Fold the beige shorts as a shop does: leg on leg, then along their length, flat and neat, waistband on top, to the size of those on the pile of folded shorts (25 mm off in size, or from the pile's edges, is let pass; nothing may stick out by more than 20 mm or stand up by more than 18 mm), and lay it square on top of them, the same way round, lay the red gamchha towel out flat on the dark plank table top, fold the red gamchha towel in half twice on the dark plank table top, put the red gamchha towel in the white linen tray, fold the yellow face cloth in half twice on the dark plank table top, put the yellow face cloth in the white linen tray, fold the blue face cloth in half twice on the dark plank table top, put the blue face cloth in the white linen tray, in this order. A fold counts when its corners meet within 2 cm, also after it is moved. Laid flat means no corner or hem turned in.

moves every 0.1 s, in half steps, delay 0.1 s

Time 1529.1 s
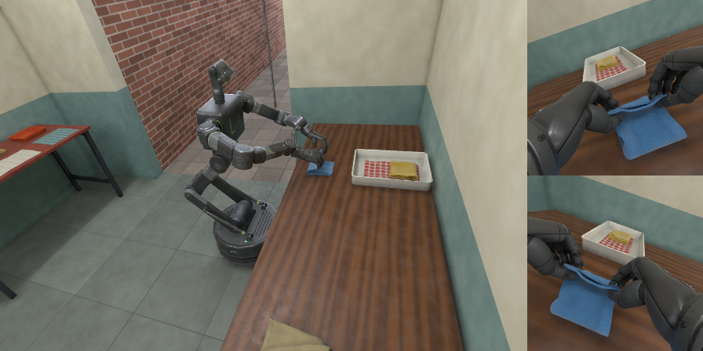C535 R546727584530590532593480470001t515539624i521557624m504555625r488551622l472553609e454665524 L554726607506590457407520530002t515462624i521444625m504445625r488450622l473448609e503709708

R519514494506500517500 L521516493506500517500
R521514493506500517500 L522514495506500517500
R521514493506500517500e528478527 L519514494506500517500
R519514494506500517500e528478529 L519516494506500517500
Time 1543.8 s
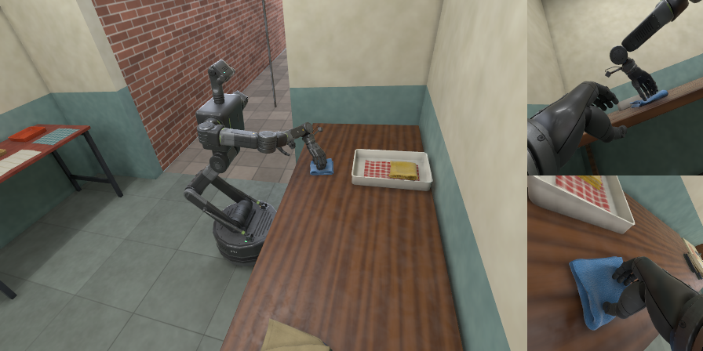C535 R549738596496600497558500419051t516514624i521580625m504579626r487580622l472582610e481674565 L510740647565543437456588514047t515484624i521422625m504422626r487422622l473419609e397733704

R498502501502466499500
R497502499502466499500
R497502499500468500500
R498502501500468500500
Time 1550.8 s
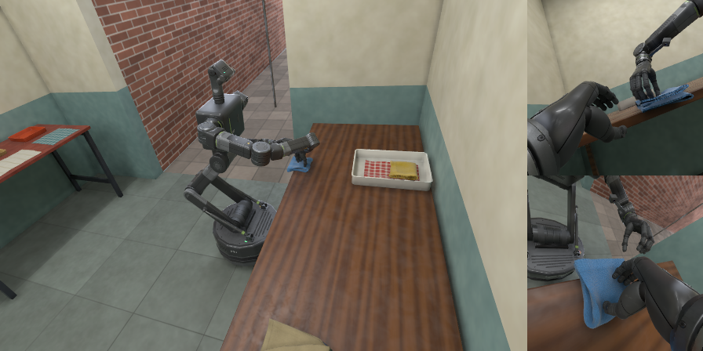C535 R525739606504600503454500589051t516515624i521581625m503580625r487580622l472582610e472679548 L510740647565543437456588514047t515484624i521422625m504422626r487422622l473419609e396733704

R500504500500500500500t498498500
Rt498498500i500499500m501500500
R499492498i500499500
R501474496
R500462494
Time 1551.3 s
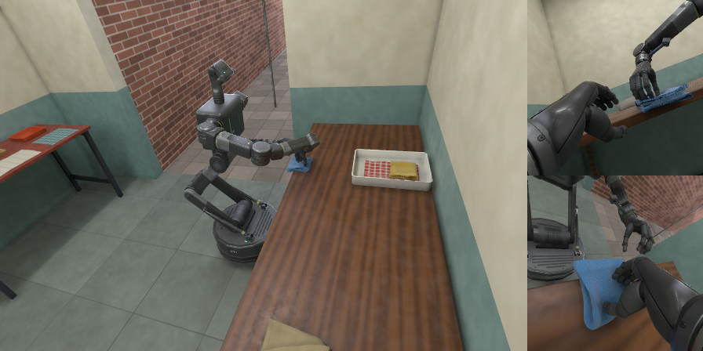C535 R525738607504600503454499589051t515514624i521580626m504580626r487580622l472582610e472679548 L510740647565543437456588514047t515484624i521422625m504422626r487422622l473419609e396733704

R498462494500502500500
R496470493500504500500t501500500e496480487
R498478492500508500500i500501500
R498484492500514500500
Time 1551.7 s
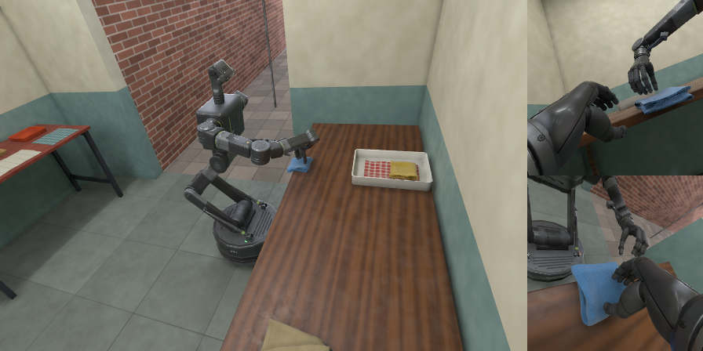C535 R525732605504600502455500589051t514513625i521579626m504580626r487580622l472582610e472676546 L510740647565543437455588514047t515484624i521422625m504422626r487422622l473419609e397733704

R497488490501518502500
R497486490501522502500r500501500l500501500
R497486490500526500500
R496488489498530501500t500499500i500501500m500501500
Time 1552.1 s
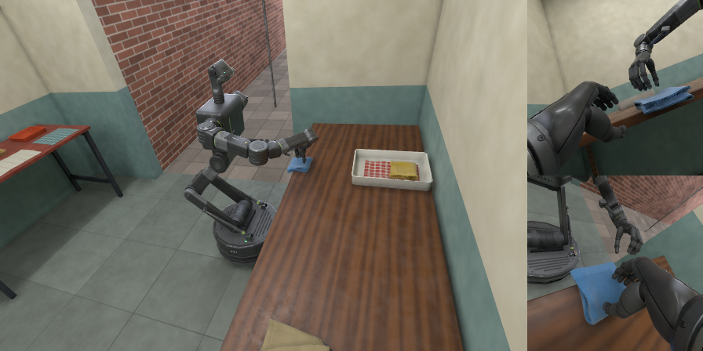C535 R524729604504600502466499594052t515513625i521580626m504580626r487581622l472582610e469674542 L510740647565543437455588514047t515484624i521422625m504422626r487422622l473419609e396733703

R494490489499532503500i500500499 Li500499500m500499500r500499500l500499500
R495492491501534502500i500501500m500501500r500501500l500501500e477488468 Lt500501500
R495492491501536502500
R496492489501538502500t500499500m500501500r500501500
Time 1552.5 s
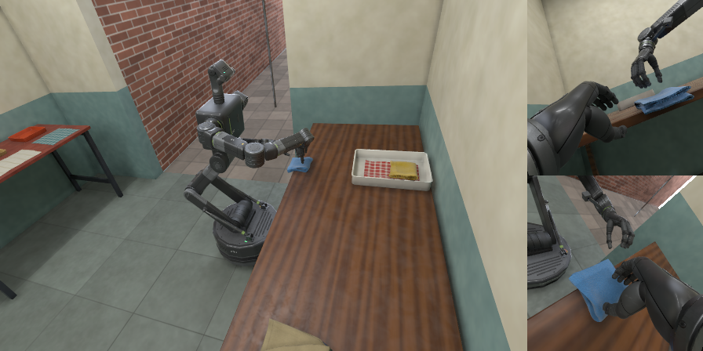C535 R523727602503600501486500599053t515513625i521581625m504581626r487581622l472583610e465673536 L510740647565543437456588514048t515485624i521422625m504421626r487421622l473419609e396733703

R496492489501538502500 Le502500508
R494494489501538502500t500498500i500501500m500501500r500501500l500501500
R494496489501538502500t500499500
R495496491501538502500t500499500m500501500r500501500l500501500 Li500499500r500499500
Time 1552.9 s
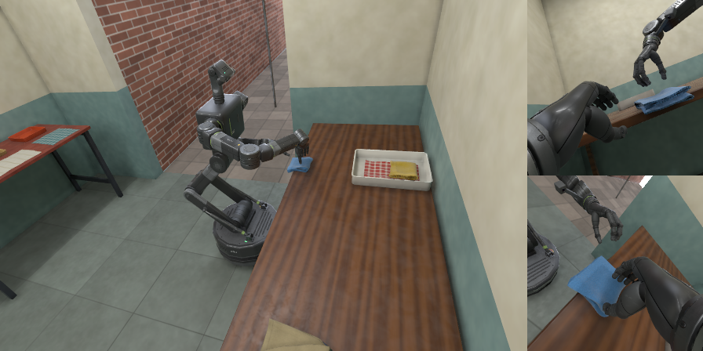C535 R522726599502600500512499599055t515512625i521582626m504582626r487582622l472584610e460670530 L510740647565543437456588515049t515485624i521421625m504421626r487421622l473419609e397734705

R495496491501538502500e478478478
R495496491500536500500t500499500i500501500m500501500r500501500l501501500
R496498489500534500500
R494498489501532502500t500498500i500502500m500502500r500501500 Lt500501500m500499500l500499500
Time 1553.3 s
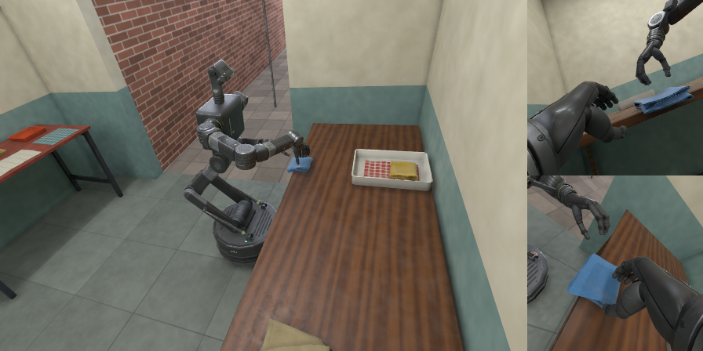C535 R521725597501600500538499593057t515511625i521582626m504583626r487583622l472586610e456667525 L510740647565543437455588515049t515485624i521421625m504421626r487420622l473419609e397734705

R495498491501532502500t501499500i500501500m500501500
R495498491501530502500t501499500i500501500m500501500r500501500l500501500 Lt500501500i500499500r500499500
R495498491503528501500r500501500
R491500490504530501500t500499500i500501500m500501500r500501500
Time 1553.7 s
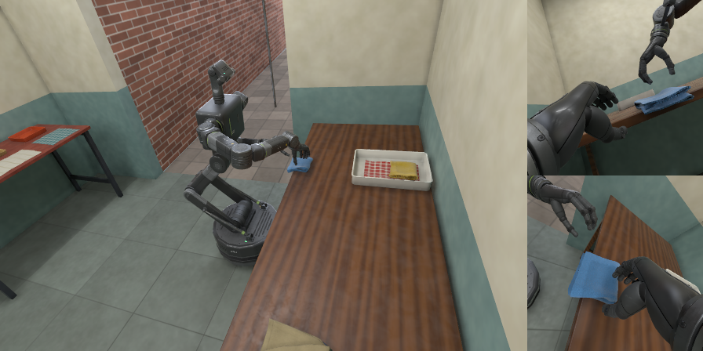C535 R520725595501600500557499582059t515510625i521584626m504584625r487584622l473587610e452664522 L510740647565543437456588515050t515486624i521420625m504420626r487420622l473418609e397734705

R488500489506532498500e478486484 Le504498511
R486500490507532496500t500499500m500501500r500501500l500501500 Lt500501500i500499500m500499500l500499500
R486500490509532495500t500499500i500501500 Li499500500
R484500490509532495500t500499500m500501500r500501500 Lt500501500i500499500m500499500r500499500
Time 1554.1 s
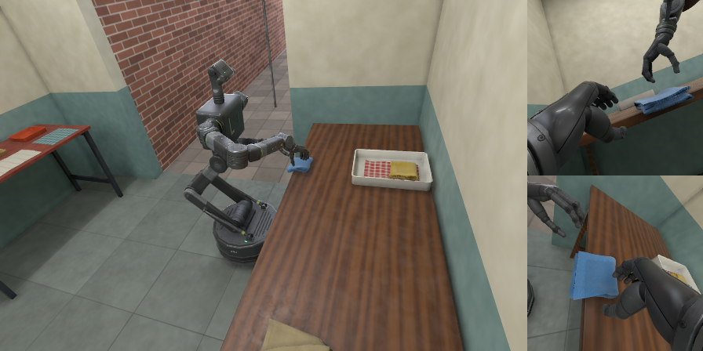C535 R518725593502600504573496569061t515509625i521585626m504585625r487585622l473588610e448662519 L510740646565543437456588515051t515486624i521420625m504420626r487419622l473417609e397733706

R484500490511534494500l500501500 Le503500510
R482498491513534494500t500499500i500501500m500501500r500501500 Lt500501500m500499500r500499500l500499500
R480500492512532492500t500499500 Le505500515
R479500492511532490500t500499500m500501500r500501500 Lt500501500i500499500r500499500
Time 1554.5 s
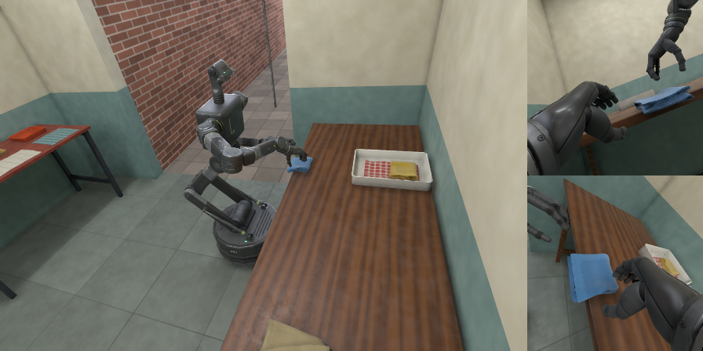C535 R515725592508599510586488550062t515508625i521586626m504586625r487586622l473588609e441665515 L510740647565543437456588515053t515487624i521419625m504419626r487418622l473416609e398733707

R479500494511530490500t500499500i500501500 L500498500
R479500494513530489500t500499500m500501500r500501500 Lt500501500i500499500m500499500r500499500l500499500
R480500496513528487500 Ll499500500
R480500496512526486500 L501500502t500501500i500499500m500499500r500499500l500499500
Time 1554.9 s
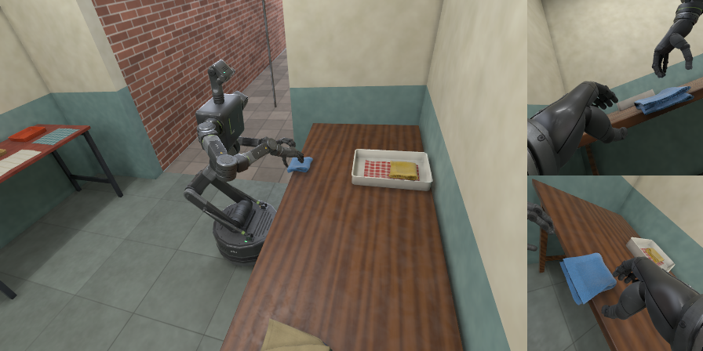C535 R511725590517597516593479530064t515507625i521587626m504587625r487587622l473588609e434672512 L510740647565543437456588515054t515488624i521418625m504418626r487418622l473415609e398733709

R480500498512522486500t500499500i500501500m500501500r500501500l500502499 Ll499500500
R479502499512520486500 Lt500501500i500499500m500499500r500499500l500499500
R479502501510518486500t500499500
R480500502508514485500 Lt500501500i500499500m500499500r500499500l500499500
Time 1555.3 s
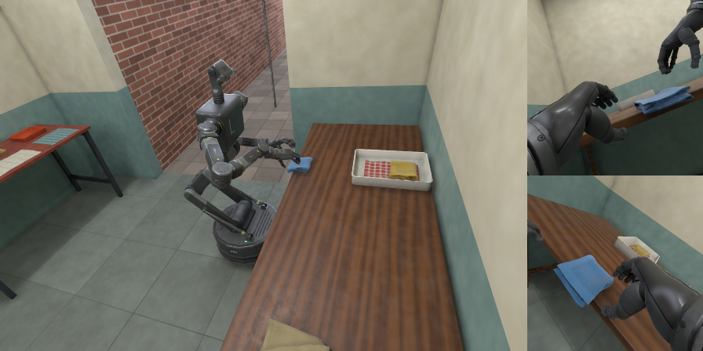C535 R507725590530593520594468513066t515507625i521587626m504587625r487588622l473587610e427680511 L510740647565543437456588515056t515489624i521417625m504417626r487417622l472415609e398733709

R482500504507510483500t500499500
R482502504506508481500e472524499 L500500500t500502500i500499500m500498500r500499500l500499500
R481506506506506481500 Lt500501500m501500500l500500499
R478510509505506477500 L499500498t500502500i500498500m500498500r500498500l500499500
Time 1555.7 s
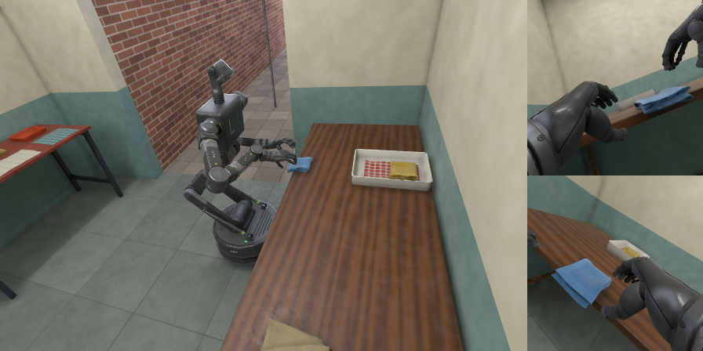C535 R504725590542588522590456503067t515506625i521587626m504588625r487588622l473587610e421686511 L510740647565543437456588515058t515490624i521416625m504416626r487416622l472413609e398733709

R476512510506508475500t500499500i500501500m500501500r500501500l499504499 L499500496t501500500i500499500m500499500r500499500l500499500
R473514513506510473500 L498500492499500498500t500502500i500498500m500498500r500498500
R473518515505510471500 L498500492t500501500i499500500m500499500r501500500
R476520516503510470500 L499500490t500502500i500498500m500498500r500498500l500499500
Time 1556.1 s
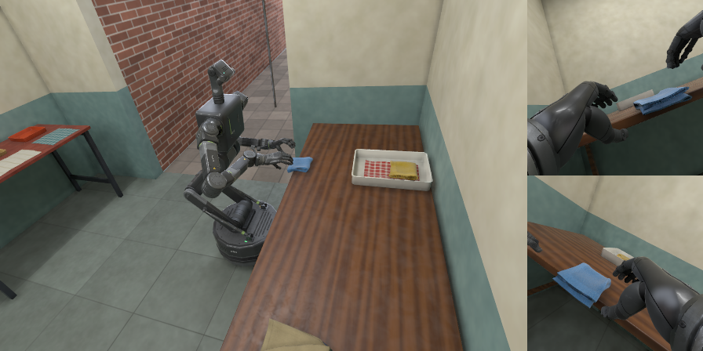C535 R499727592557579523582442496068t515505625i521588626m504588625r487589622l473589609e414694513 L509740646565543437456589514061t515491624i521415625m504415626r487414622l472412609e397733708

R478524516503512470500l500501500 L498502488499500498500t500501500i500499500m500499500r500499500
R480524517503512470500 L498502486t500502500i500498500m500499500r500498500l500498500e500500494
R484528516503514470500 L497502484499500498500t500501500i500499500r500499500l500499500e501500497
R490528516503512472500 L496504482499500498500t500502500i500499500m500498500r500499500l500499500e501500496
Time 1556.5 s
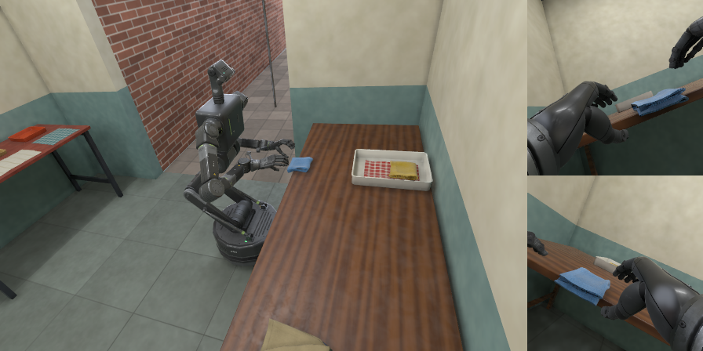C535 R495731595573565520568427489068t515505625i521588626m504588625r487589622l473590609e409706518 L508740643566541437457589514064t515493624i521413625m504413625r487413622l472411609e397733705

R495530516502512474500 L495504478t500501500m500499500e498502488
R505536522498508473500 L493508465499500496500t500502500i500499500m500498500r500499500l500499500e499504479
R514544529493504473500 L490512442498500494500m500499500e503506470
R521544533492500475500 L491516435i500499500r500499500e507506464
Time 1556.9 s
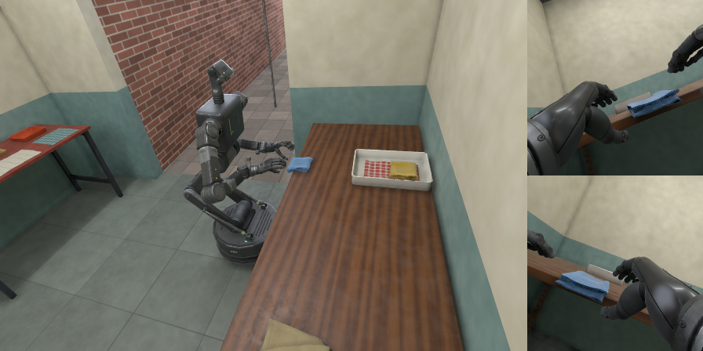C535 R494737598586550514552416483069t515505625i521588626m504588625r487589622l473590609e408716525 L507741639567540437459590514067t515494624i521412625m504412625r487412622l472410609e397734703

R520538529494498481500 L493514441499502496500e509506470
R515524520496498487500 L496510461e506504481
R508512510 L498504482e504502492
hold
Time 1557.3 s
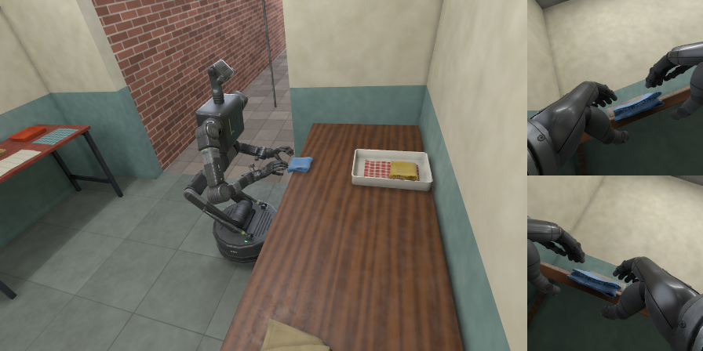C535 R497744603592537513539409487069t515505625i521588626m504588625r487589622l473590609e412723533 L505743627567537436462591513068t515495624i521412625m504411625r487411622l473410609e398735697

hold
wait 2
R504500501 L505500503
R506500500 L505502503
hold
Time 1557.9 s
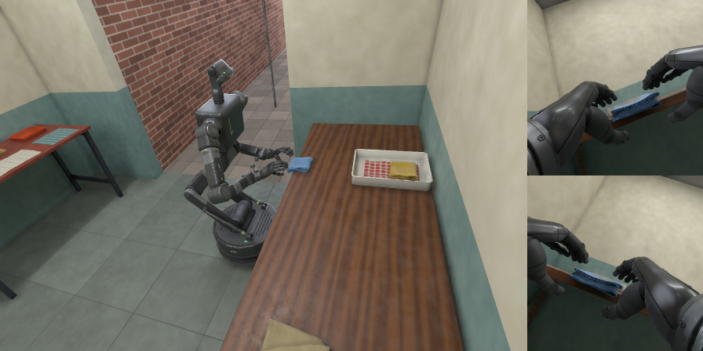C535 R497744604592537513538409487069t515505625i521588626m504588625r487589622l473590609e413723533 L505744627567537436462591513068t515495624i521412625m504411625r487411622l473410609e398735697

hold
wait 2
R506500500 L506500500
R510498499 L510500497498498501500e509506501
R513498496499502503500 L513500496
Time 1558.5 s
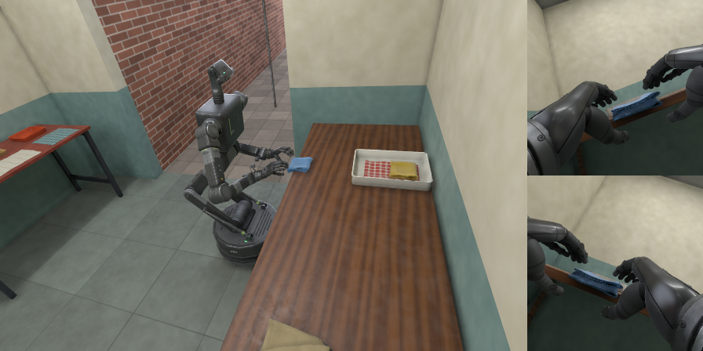C535 R498744604592537513538409487069t515505625i521588626m504588625r487589622l473590609e413723533 L505744627567537436462591513068t515495624i521412625m504411625r487411622l473410609e399735697

R513498496 L513498496
R513498496 L513498496
R513498496 L513500496e517506507
R513498496 L513500496e518506509
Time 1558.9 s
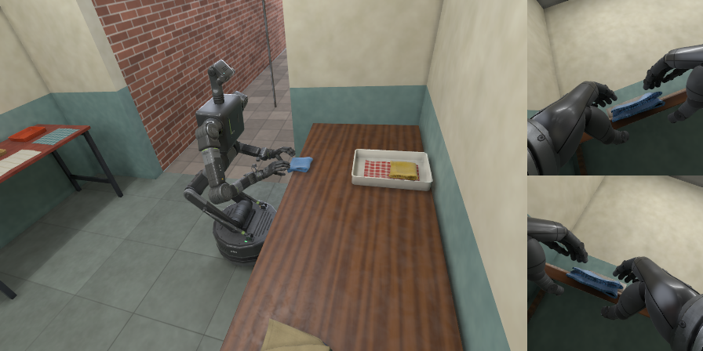C535 R500744603592538512539409488069t515505625i521588626m504588625r487589622l473590609e414723533 L508744626568537436461591512068t515495624i521412625m504411625r487411622l473410609e401736697

R514498498 L513500496e517506507
R514498498 L515498495
R514498498 L515498495
R513498496 L514498498
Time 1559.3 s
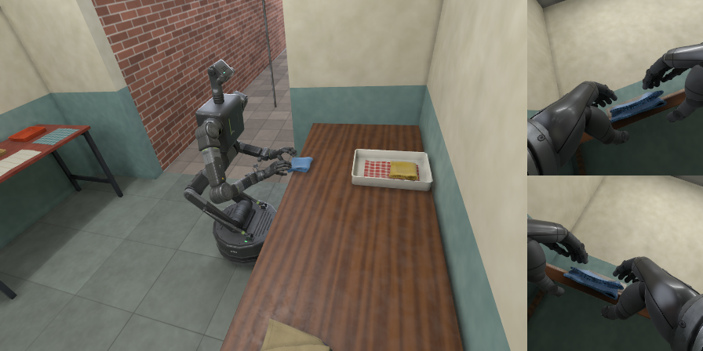C535 R502744602592538512539409488069t515505625i521588626m504588625r487589622l473590609e415723533 L510744625568537436461591512068t515495624i521412625m504411625r487411622l473410609e404738698

R513498496 L514500498
R513500496 L514500498e515506506
R514500498 L514500498e517506507
R514500498 L513500496e515506508
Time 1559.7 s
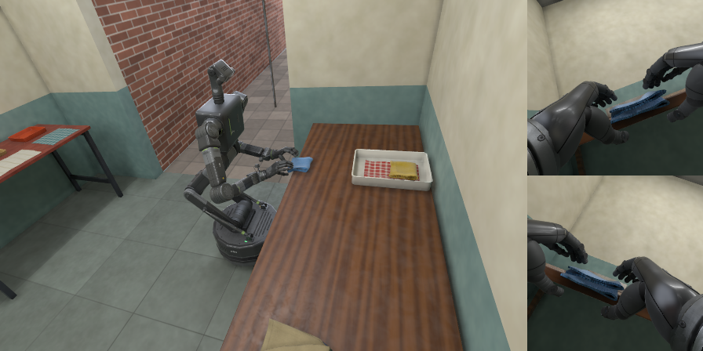C535 R505744601592538512539409487069t515505625i521588626m504588625r487589622l473590609e416722533 L512744624568537436461591512068t515495624i521412625m504411625r487411622l473410609e407739698

R514498498 L513498496
R515498495e512496498 L513498496
R515498495e514496498 L514498498
R513498496 L514500498
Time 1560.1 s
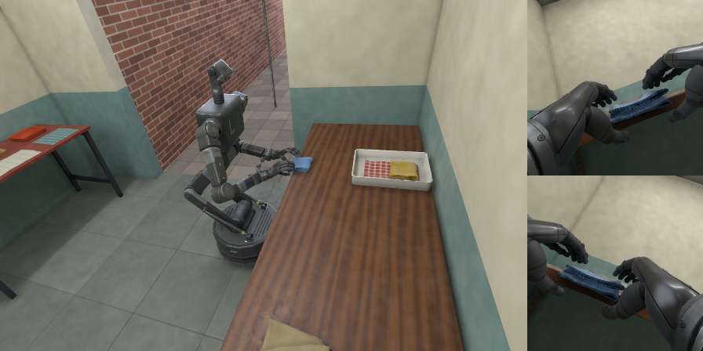C535 R507744600592538512539409488069t515505625i521588626m504588625r487589622l473590609e417722533 L515743623568537436461591512068t515495624i521412625m504411625r487411622l473410609e410740699

R512500498 L514500498
R512498498 L514498498
R514498498i500501500m500499500l500501500 L514498498i500501500m500501500r500501500
R511496496t500502500i500500499 L510496497t500497500i500502500
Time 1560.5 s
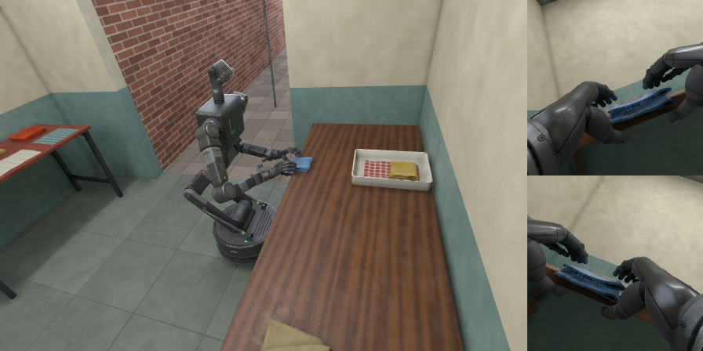C535 R510743600592538512539409487069t515505625i521588626m504588625r487589622l473590609e419722533 L517743623568537436461591512068t515495624i521412625m504411625r487411622l473410609e412741698

R506494498t500507500i500497500m500498500r501497500l500499500 L504494499t501492500i500504500m500502500r500503500l500501500
R502492499t500503500m500497500l500497500 L500492500t501500500i500501500m500501500l500502500
R501490502t500503500m500498500r500495500l500496500 L501490502t500496500i500503500m500503500r500505500l500502500
R501490502t500506500i500495500m500496500r500494500l500494500 L501490502t500498500i500503500r500502500l499498499
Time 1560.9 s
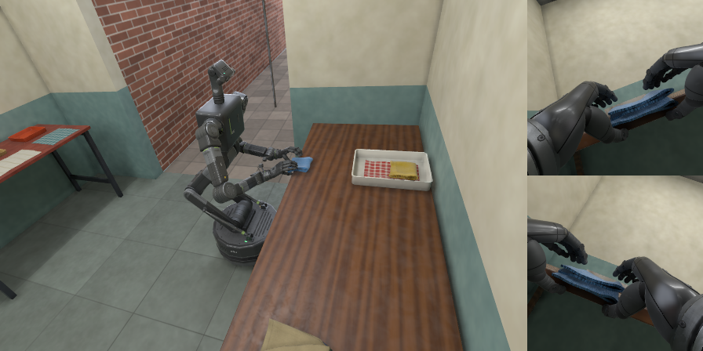C535 R511743599592538512539409487062t515509625i521586626m504586625r488587622l473589609e419721533 L518742622568537436461591512062t515491625i521414625m504413625r487413622l473414610e413741698

R501490502t500499500i500501500m499500500r500497500l500497500 L501490502t500498500i500501500m500501500r500505500l499501499
R500490500t500503500i500499500m500498500r500496500l500496500 L500490500t500494500i500504500m500502500l499501499
R498492501t500501500i500497500m500497500r500498500l500499500 L500492500501500502500t500497500m500505500l499498498
R498494501501500504500t500504500m500495500r500497500l500498500 L500494500501500504500t500496500i500505500m500505500r500503500l499500498
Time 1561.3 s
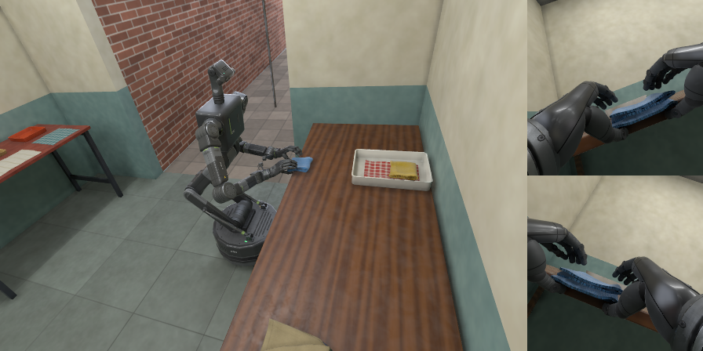C535 R511741599592538512539409487058t515511625i521585626m504584625r488581622l473583609e419721532 L518741622568537436461591512057t515488625i521417625m504415626r488419622l474419611e413741699

R499494503502500506500t500503500i500496500m500495500l500498500 L501494502502500506500t500501500i500501500m500501500l499502498
R501492502502500508500t500504500i500495500m500495500r500497500l500497500 L501494502502500508500t500495500i500502500m500501500r500505500l499505499
R501494502502500508500t500501500i500499500m500499500r500496500l500496500 L503494501502500508500t499498500i500503500m500503500r500502500l500501500
R503494501502500508500t500506499i500497499m500498499r500495500l500495500 L502494499502500508500t499496500i500505500m500505500r500503500l500503500
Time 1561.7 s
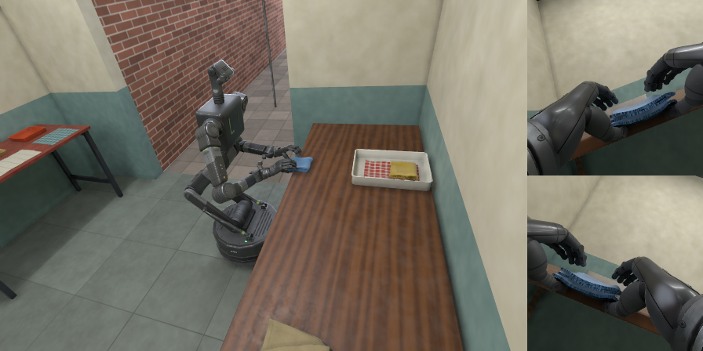C535 R510740599591541512542410486048t515515625i521579626m504578625r488578622l473580609e419720531 L518740623566540437458590513050t516485625i521421625m504419626r488422622l472421609e414741701

R503496501502500508500t500502500i500496500m500497500r500498500l500497500 L502494499502500508500t500497500i500505500m500505500r500503500
R502496499503500510500t500504500i500495500m500495500r500497500l500497500 L502496499503500510500t500496500i500505500m500505500r500504500l500504500
R502494499503500510500t500504500i500495500m500496500r500497500 L503494501501500510500t500498500i500501500m500501500r500505500l500505500
R502494499502500508500t500502500i500499500m500499500r500495500l500496500 L503496501501500508500t500493499i500503500m500502500r500505500l500505500
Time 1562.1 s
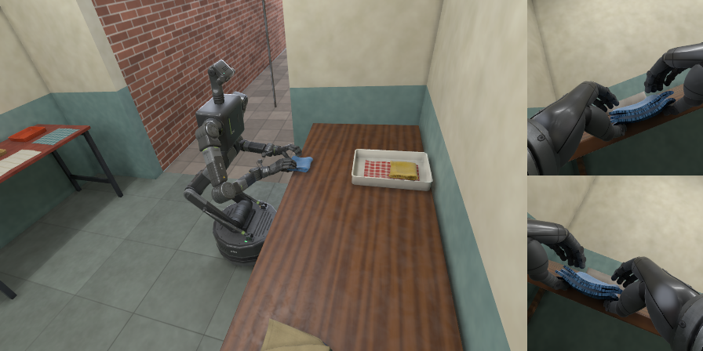C535 R510739600588545513547413485041t515519624i521575626m504574625r488574622l473575609e419720531 L518739622564545438453587515039t515481625i521427625m504425626r488426622l473424609e415741703

R502496499502500506500t500507499i500496500m500499500r500495500l500495500 L503496501502500506500t500499500i500501500r500502500l500502500
Rt500501500i500499500r500498500l500497500 Lt500495499i500504499m500503499r500503500l500503500
Rt500506499i500496499m500498500r500497500l500497500 Lt500501500i500501500m500503500r500498500l500498500
R503500501t500499500i500499500r500503500l500503500 Lt500496500i500502500m500501500r500503500l500503500
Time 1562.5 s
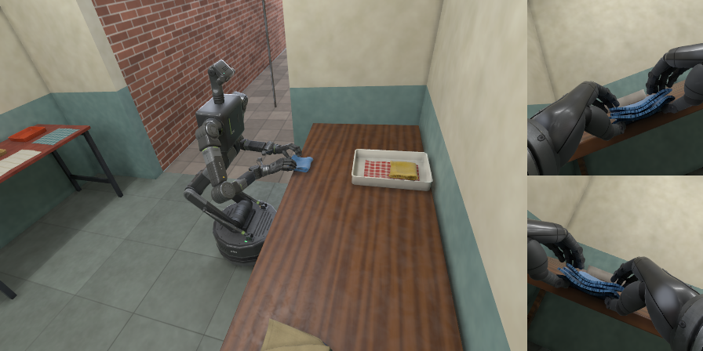C535 R510738599586549514551415484032t515524624i521571625m504572625r488569622l472570609e418719530 L518738623562548438450585516033t515477624i521430625m504427625r488431622l473429609e416742705

Ri500501500 Lt500501500i500499500m500501500r500498500l500498500
Lt500501500i500499500
Ri500501500
hold
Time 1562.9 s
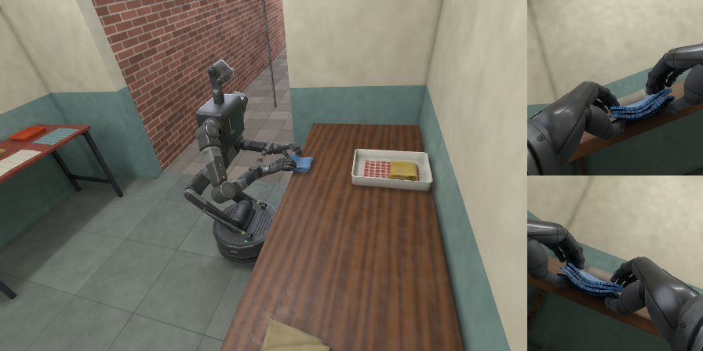C535 R510738599586549514551415484032t515524624i521571625m504571625r488571622l472573609e418719530 L518738622562548438450585516031t515476624i521430625m504429625r488430622l473428609e416742705

L500500500
R501500502
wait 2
R500498500r500499500l500499500 Lr500501500
R500500500t500502500i500499500r500495500l500495500 Lt500497500i500501500r500505500l500505500
Rt500506499i500497500m500498500r500495500 L500500500t501493499i500503500m500502500
R498502501t500503500i500496500m500496500r500498500l500498500 L500502500t500500501i500501500m500501500r500502500l500503500
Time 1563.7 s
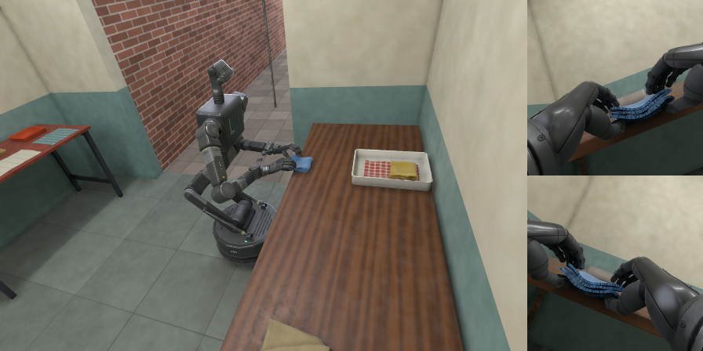C535 R510739599586549514551415484031t515525624i521570625m504571625r488568622l472570609e418719530 L518738622562548438450585516030t515475624i521430625m504429625r488432622l473430609e416741704

R498502501t500503500i500498500m500499500r500498500l500498500 L498504501t500497500i500502500m500501500r500502500l500502500
R498504501t500499501i500499500m500499500 L498506501t499500500m500502500
R498504501t500503500i500496500m500495500r500496500l500496500 L498504501t500495500i500504500m500505500r500503500l500503500
R499504503m500495500 L499504503i500504500
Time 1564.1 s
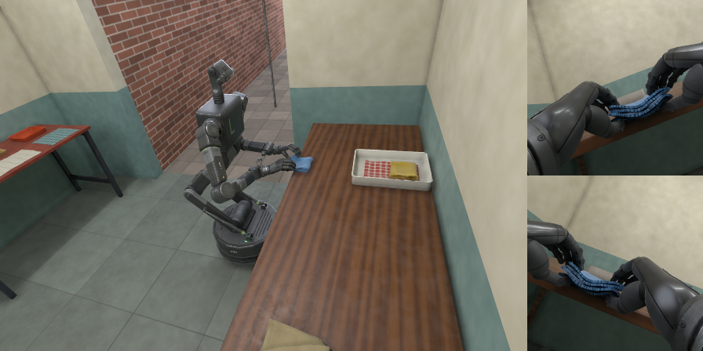C535 R510739599586549514551415484026t515527624i521567625m504568625r488566622l472568609e418719530 L517739622562548438450585516025t515473624i521433625m504432625r488435622l473433609e415741704

R499504503t500504500i500495500m500495500r500496500l500496500 L499504503t500496500i500504500m500505500r500504500l500504500
R499504503t500503500i500496500m500496500 Lt500496500i500504500m500505500
R498504501t500503500i500495500m500495500r500496500l500496500 L500502500t500497499i500501500m500501500r500504500l500504500
Rt500504500i500496500m500495500 L498504501t500492498i500504499m500501499r500503500l500503500
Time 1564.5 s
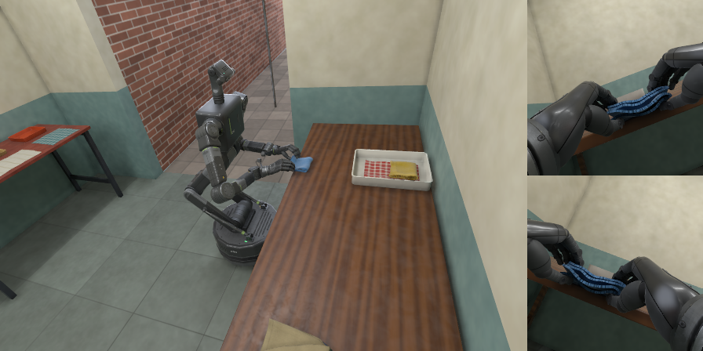C535 R509740600586549514550415484016t515531624i521561625m504562626r488561622l472563609e418720530 L517740623562548438450585516015t515468625i521437625m504438625r488439622l473437609e415741704

R498504501t500504500i500495500m500494500r500495500l501496500 Lt501486496i500507498m500503499r500503500l500503500
Rt500505500r500497500 L499504503t501486496i500507498m500504499
R498504501t499506500i500494500m500493499r500495500l500495500
Rt500508499i500493499m500492498r500494500l500495500 L501504502i500507498r500501500l500501500
